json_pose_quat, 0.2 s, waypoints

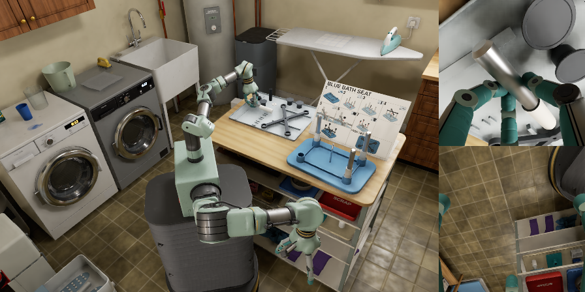R 334 -455 964, 0 0 -100, 0 100 0, 142, tips 0 -82 147, 71 41 147, -71 41 147. L 410 651 890, 15 -13 -98, 72 69 2, 14, tips 0 22 151, 6 -10 148, -7 -9 149. Base. Camera 68 -1017 1952, 5 78 -63, 99 -13 -9
{"right": {"position": [0.334, -0.455, 0.964], "rotation": [0.001, 0.000, -1.000, 0.000], "gripper": 0.142, "thumb": [0.000, -0.082, 0.147], "index": [0.071, 0.041, 0.147], "middle": [-0.071, 0.041, 0.147]}, "left": {"position": [0.410, 0.651, 0.890], "rotation": [0.097, 0.390, 0.915, -0.030], "gripper": 0.014, "thumb": [0.000, 0.022, 0.151], "index": [0.006, -0.010, 0.148], "middle": [-0.007, -0.009, 0.149]}, "base": [0.000, 0.000, 0.000]}

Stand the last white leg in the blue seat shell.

{"right": {"rotation": [0.001, 0.000, -1.000, -0.001]}, "left": {"position": [0.418, 0.609, 0.918], "rotation": [0.108, 0.442, 0.890, 0.024], "gripper": 0.000, "thumb": [0.000, -0.004, 0.139], "index": [-0.002, 0.006, 0.140], "middle": [0.002, 0.007, 0.141]}}
